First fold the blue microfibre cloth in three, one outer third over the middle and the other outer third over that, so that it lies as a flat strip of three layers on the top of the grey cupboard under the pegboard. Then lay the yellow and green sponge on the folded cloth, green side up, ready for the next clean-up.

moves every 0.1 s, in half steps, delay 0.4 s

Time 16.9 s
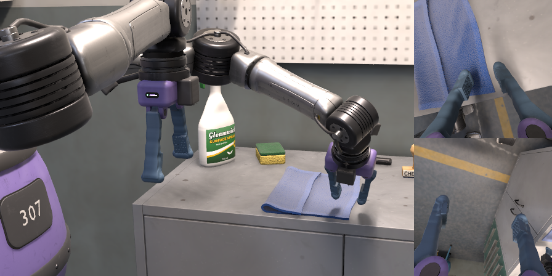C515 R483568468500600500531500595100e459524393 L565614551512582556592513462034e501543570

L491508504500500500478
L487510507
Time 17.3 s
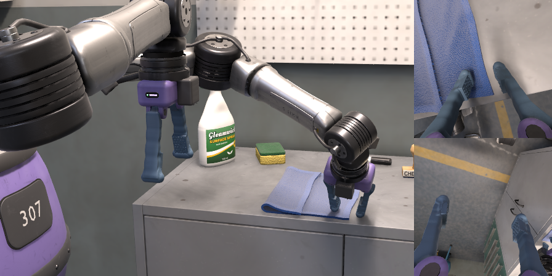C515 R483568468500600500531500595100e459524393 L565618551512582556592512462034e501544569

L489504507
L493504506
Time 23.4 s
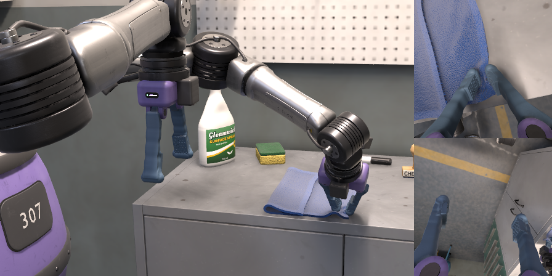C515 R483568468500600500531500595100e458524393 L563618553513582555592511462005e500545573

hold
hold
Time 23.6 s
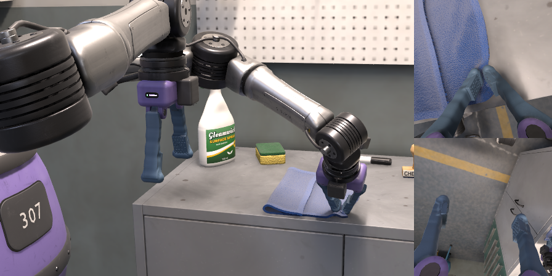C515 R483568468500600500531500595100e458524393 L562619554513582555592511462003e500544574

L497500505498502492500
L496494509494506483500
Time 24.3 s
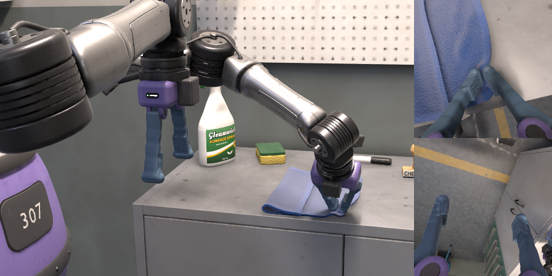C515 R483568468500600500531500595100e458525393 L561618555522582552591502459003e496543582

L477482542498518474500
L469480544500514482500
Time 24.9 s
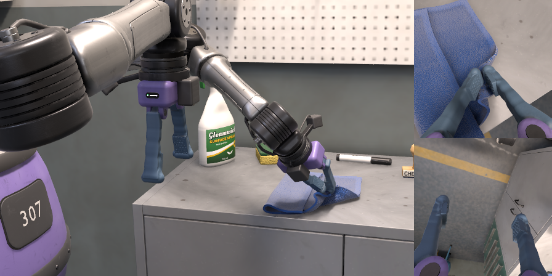C515 R483568469500600500531500595100e459524393 L556611566559571540576468444002e478541606

L435496493491482504500
L438502480489476507500
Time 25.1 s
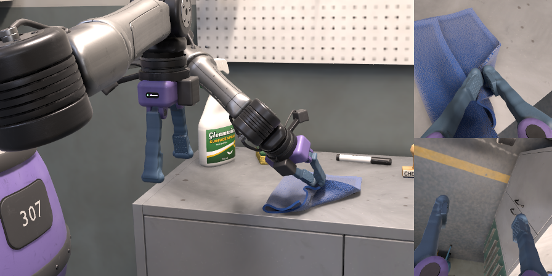C515 R483568468500600500531500595100e459524393 L551608571563568538573466441002e471541611

L444506470488470509500
L451512466488472511500e536494477
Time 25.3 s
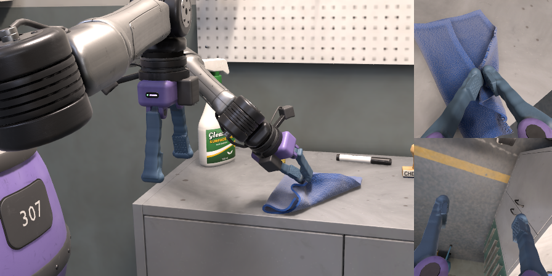C515 R483568469500600500531500595100e459524393 L544607573562569539574465443002e467541614

L460518468493476512500e540492476
L475520479496484509500
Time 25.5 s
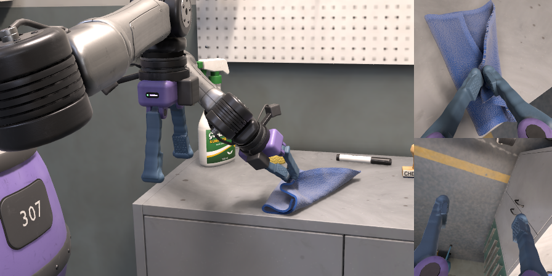C515 R483568469500600500531500595100e459524393 L536607571558571540579464450002e466542614

L489520490499492506500
L497512497499498504500
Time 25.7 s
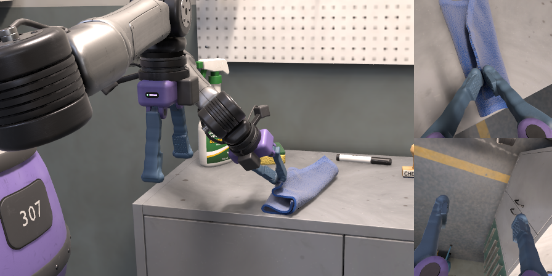C515 R483568469500600500531500595100e459524393 L531608568551575543585465461002e470541612

hold
L500500500
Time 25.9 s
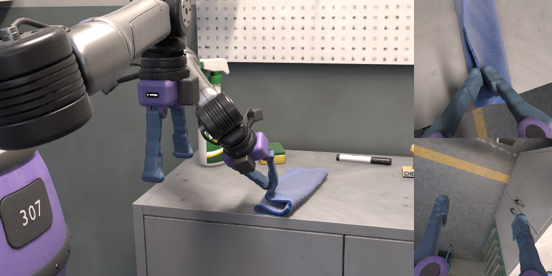C515 R483568469500600500531500595100e459524393 L527610564544578545589468468002e473541609

hold
L500500500500500500514
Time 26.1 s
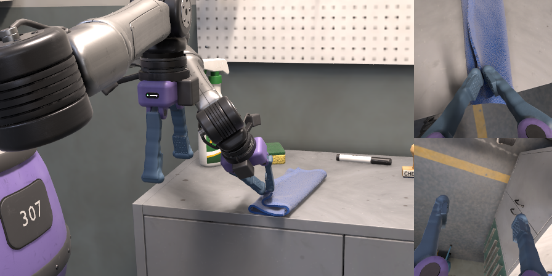C515 R483568469500600500531500595100e459524393 L526612564542579546590469470002e474541608

hold
hold
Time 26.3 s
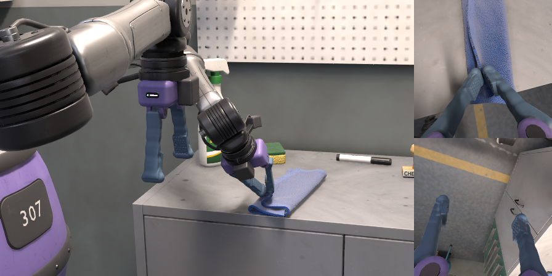C515 R483568468500600500531500595100e459524393 L526612564541579545591470470002e474541609

hold
L498502500501500506500
L492506500508500527500
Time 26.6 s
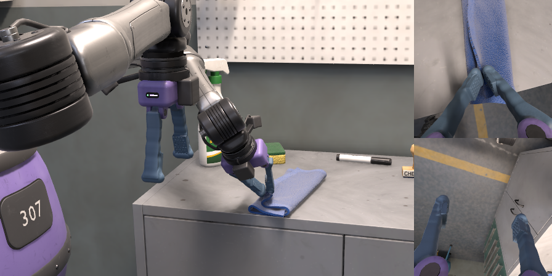C515 R483568468500600500531500595100e459524393 L526612564541579545591470470005e474541609

L481512498518500549500
L468514503518500551500
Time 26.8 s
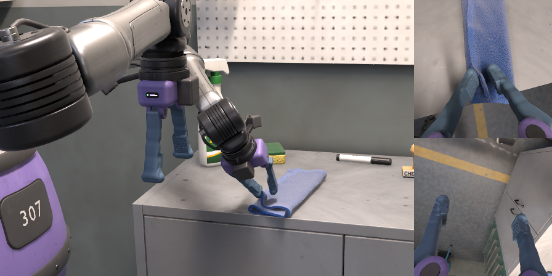C515 R483568468500600500531500595100e459524393 L526612564541579545591470470016e474541609

L462510511514500542500
L474496512505500523500
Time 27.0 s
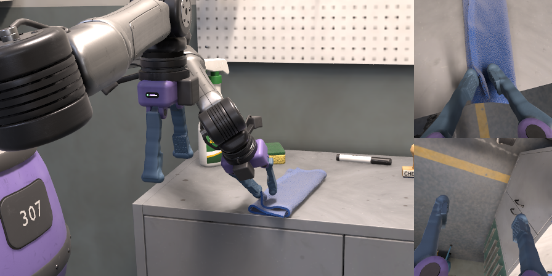C515 R483568469500600500531500595100e459524393 L525612564534581547593479470016e476541607

L496482509502500508500
L514470517498500500500
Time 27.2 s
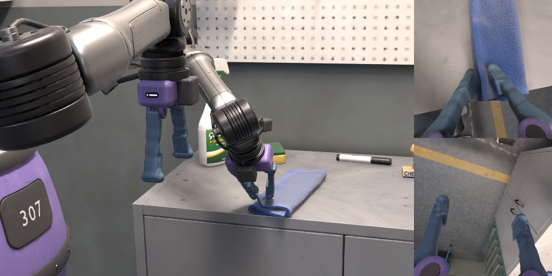C515 R483568468500600500531500595100e459524393 L521614564518583554595500469016e480541603

L528466532496502499500
L545476553491504498500
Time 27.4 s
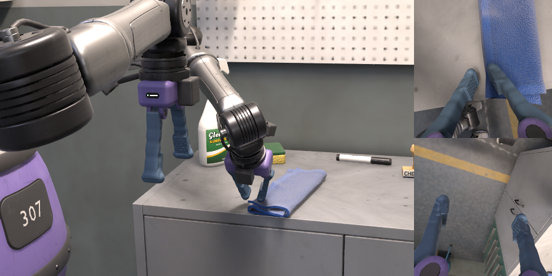C515 R483568469500600500531500595100e459524393 L518614566509583556594511469016e481541603

L561490566489506496500e462490530
L567500575487508497500
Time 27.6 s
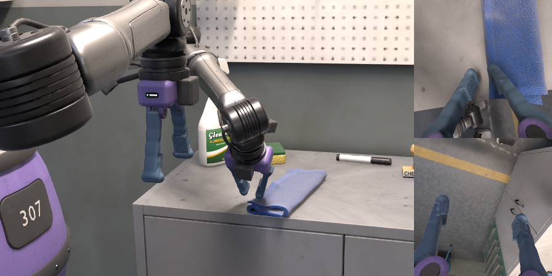C515 R483568468500600500531500595100e459524393 L520611567509583555594511469016e479540604

L572502578485508497500
L569504576485508495500
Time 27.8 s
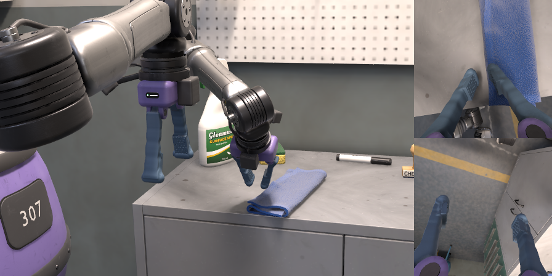C515 R483568468500600500531500595100e459524393 L524608573510585552594509467016e476539607

L564504571486508495500
L547504553491506496500
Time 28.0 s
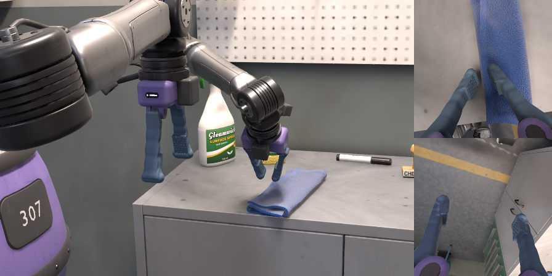C515 R483568468500600500531500595100e458524393 L532608581512587548593507464016e472538610

L530502532495504497500
L514500515
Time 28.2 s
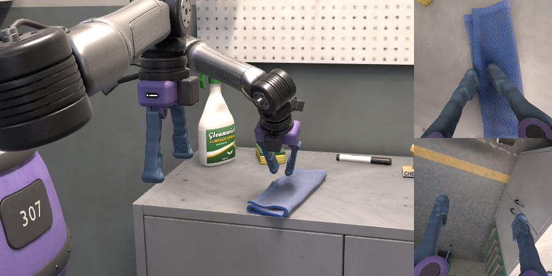C515 R483568469500600500531500595100e458524393 L540608589514590542592504461016e469539612

hold
hold
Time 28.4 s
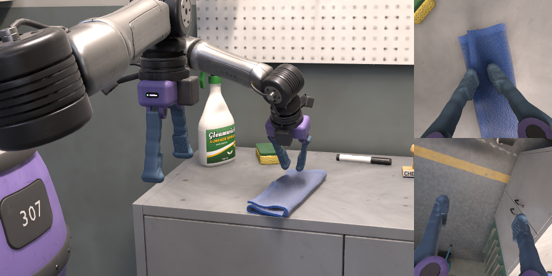C515 R483568469500600500531500595100e458524393 L545608596516591538591501459016e468539613

hold
hold
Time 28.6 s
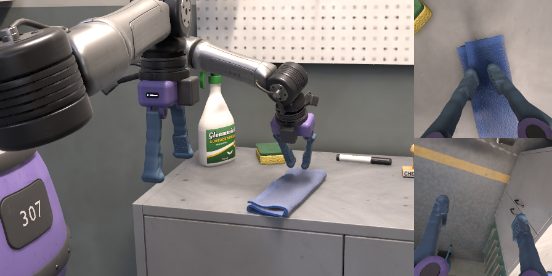C515 R483568469500600500531500595100e459524393 L547608598517591537591500458016e468539613

L500514500
L500526500
L501530498
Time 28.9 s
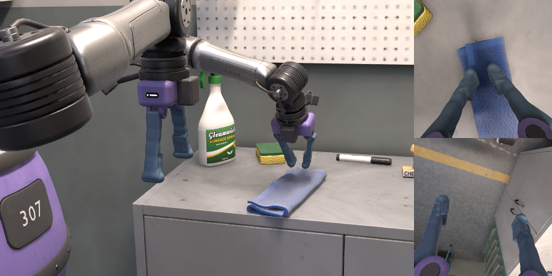C515 R483568469500600500531500595100e459524393 L547608598517591537591500458016e468539613

L501530498
L500524500
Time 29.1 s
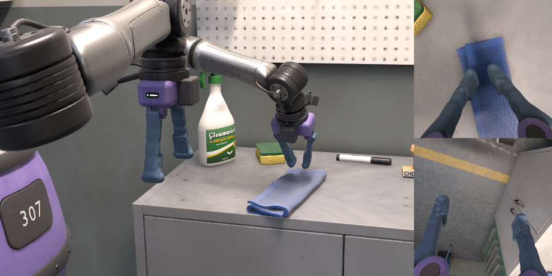C515 R483568468500600500531500595100e459524393 L547609598517591537591500458016e468540613

L500516502
L502508510
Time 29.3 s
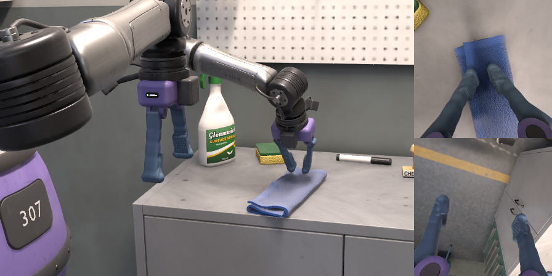C515 R483568469500600500531500595100e459524393 L547613597517591537591500458016e469540612

L507502519
L513502528
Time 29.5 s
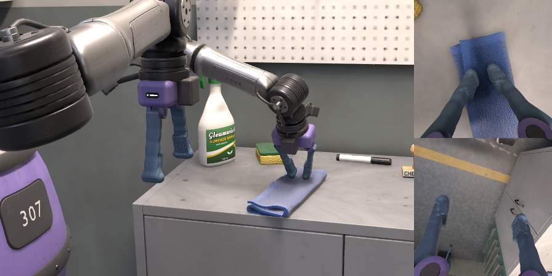C515 R483568468500600500531500595100e459524393 L547616597517591537591500458016e470541612

L514502532
L513502528
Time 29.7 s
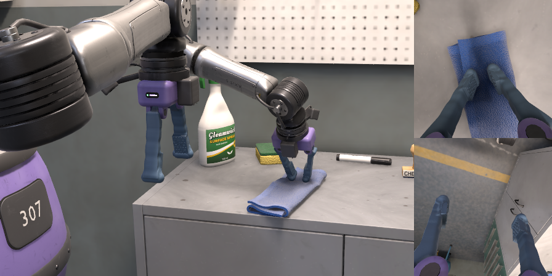C515 R483568468500600500531500595100e459524393 L547617598517591537591500458016e470541612

L509500522
L505490511
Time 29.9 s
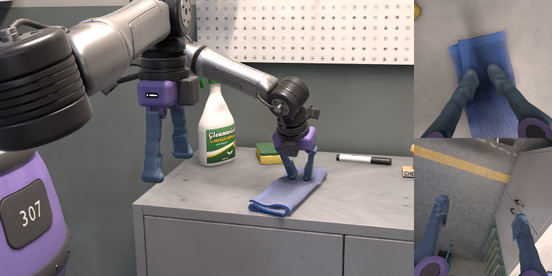C515 R483568468500600500531500595100e459524393 L549617601517591537591500458016e470541612

L501478506500500500503
L497462507498498500500
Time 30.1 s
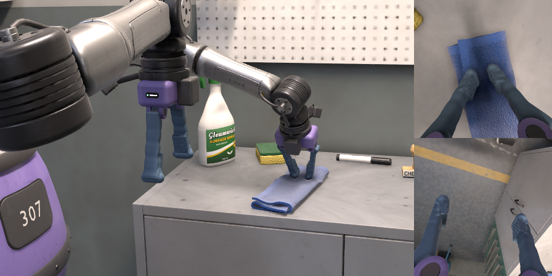C515 R483568468500600500531500595100e459524393 L550617604517591537591500458016e470541612

L494454518496494501518
L483460543494486501500
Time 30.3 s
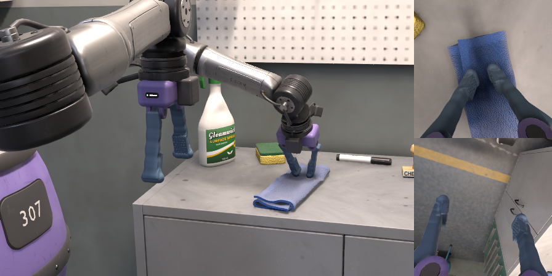C515 R483568468500600500531500595100e459524393 L551616606517591537591500458016e470541612

L475472569492478502519
L471482585490472502500
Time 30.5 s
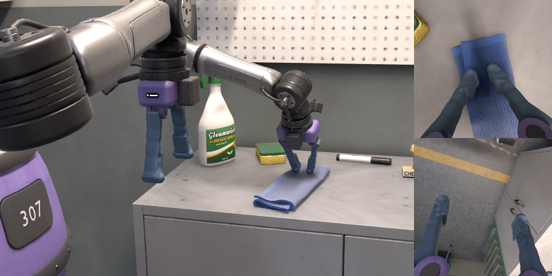C515 R483568468500600500531500595100e459524393 L551612606517592537591500459016e469540613

L468486590488470501521
L466486592488470501500
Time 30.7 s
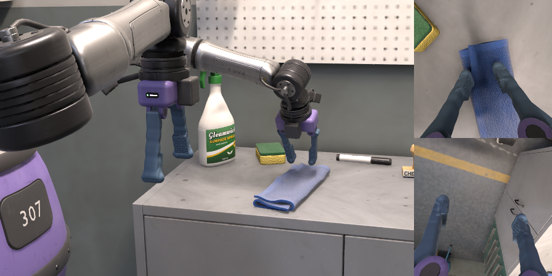C515 R483568468500600500531500595100e459524393 L549607611514592535593499463034e466540614

L466484592488470503520
L467486588488470503500
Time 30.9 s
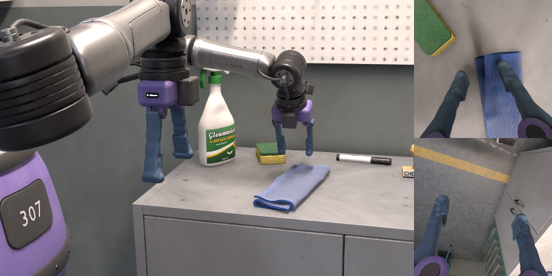C515 R483568469500600500531500595100e459524393 L546605620510594533596499473052e462540616

L469486585490472502509
L476490565492480502500
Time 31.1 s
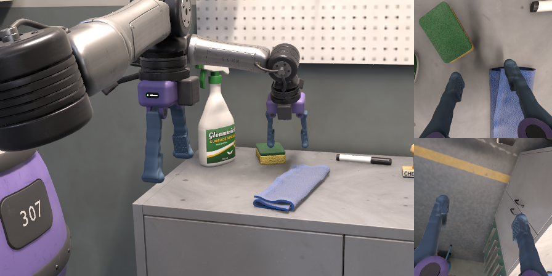C515 R483568468500600500531500595100e458524393 L542603630506595529599498485069e459540618

L485494541494486501500
L494496518
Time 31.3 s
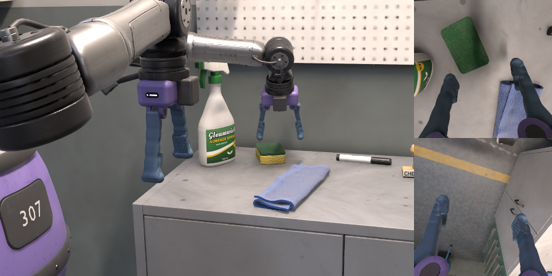C515 R483568468500600500531500595100e459524393 L538602640502597525600499496086e458540619

hold
L500500500
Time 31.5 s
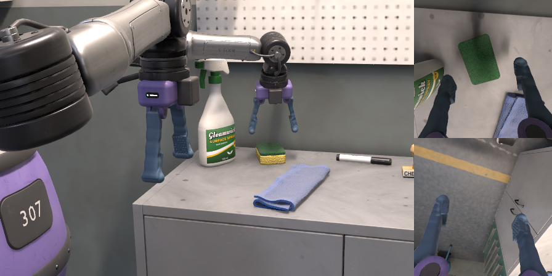C515 R483568469500600500531500595100e458524393 L535601648499598521600500505092e458540618

hold
L500500500502500500500
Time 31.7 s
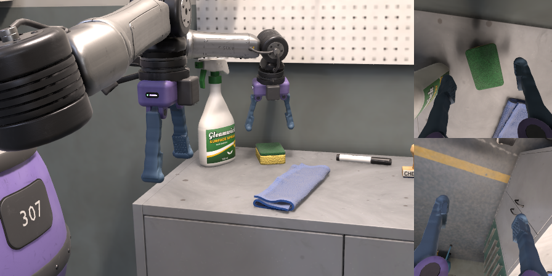C515 R483568469500600500531500595100e459524393 L535600650498598520600500508092e458540618

L500500500506498501500
L500502500515498503497
L500502498526498504500
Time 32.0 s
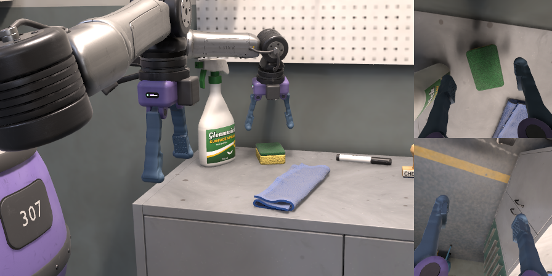C515 R483568469500600500531500595100e459524393 L535600651498598520600500508092e458540618

L501502496536496504496
L501502496540494505500
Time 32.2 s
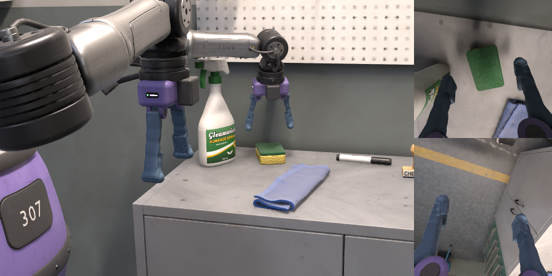C515 R483568469500600500531500595100e459524393 L535600651498598522600500508092e458540618

L501500496540494505500
L501500496540494505500
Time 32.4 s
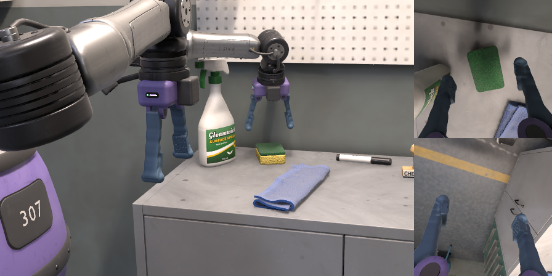C515 R483568469500600500531500595100e459524393 L535600651497596529600501509092e458540618

L499502496540494505500
L499506496536494506500
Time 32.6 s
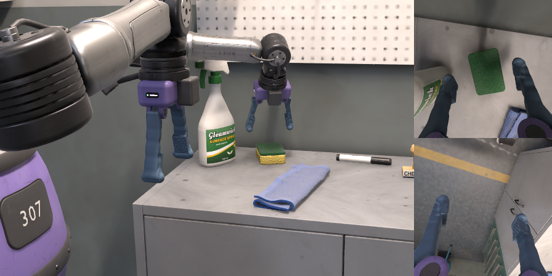C515 R483568468500600500531500595100e459524393 L535600650495591542599501511088e459541618

L499514496530496505497
L501528498519498504500
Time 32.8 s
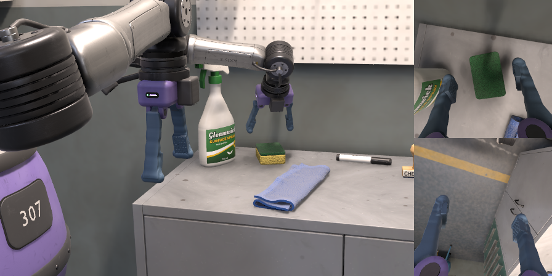C515 R483568468500600500531500595100e459524393 L535600650492583556599500513088e461541617

L500540500
L498548500
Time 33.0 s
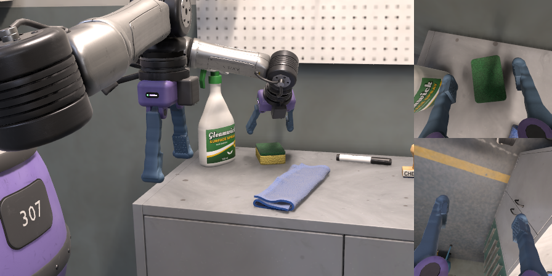C515 R483568468500600500531500595100e459524393 L535601649489573567599500516088e463542616

L500548498500500500500
L502536500
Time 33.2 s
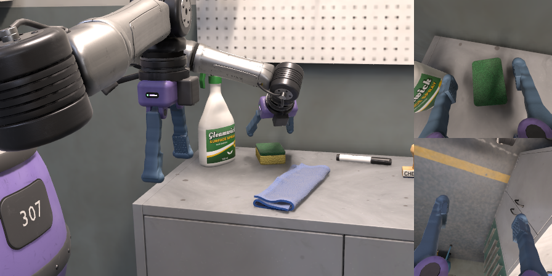C515 R483568468500600500531500595100e459524393 L535603649487566574599500517085e466543614

L502524500500500500467
L500512500
